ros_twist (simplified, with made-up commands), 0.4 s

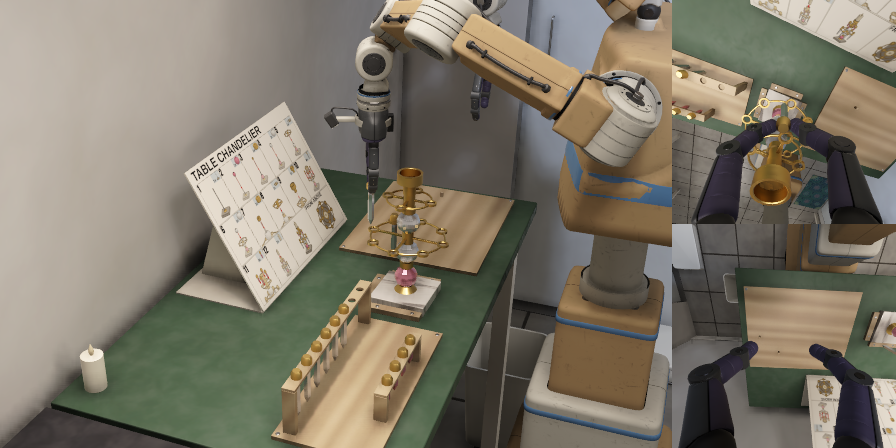R 340 -251 263, 0 0 -100, -1 100 0, 60, tips 0 -39 146, 0 38 147. L 449 131 230, 0 0 -100, 39 -92 0, 11, tips 0 14 146, 0 -14 146. Base. Camera -62 1595 934, 33 -83 -45, -93 -37 0

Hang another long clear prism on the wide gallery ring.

right_twist: {linear: {x: 0.000, y: 0.000, z: 0.000}, angular: {x: 0.00, y: 0.00, z: 0.00}}
right_gripper: {position: 0.061}
right_thumb: {thumb_x: 0.000, thumb_y: 0.000, thumb_z: 0.000}
right_index: {index_x: 0.000, index_y: 0.000, index_z: 0.000}
left_twist: {linear: {x: -0.006, y: -0.036, z: -0.007}, angular: {x: -0.01, y: 0.01, z: -0.19}}
left_gripper: {position: 0.000}
left_thumb: {thumb_x: 0.000, thumb_y: 0.000, thumb_z: 0.000}
left_index: {index_x: 0.000, index_y: 0.000, index_z: 0.000}
cmd_vel: {linear: {x: 0.000, y: 0.000}, angular: {z: 0.000}}
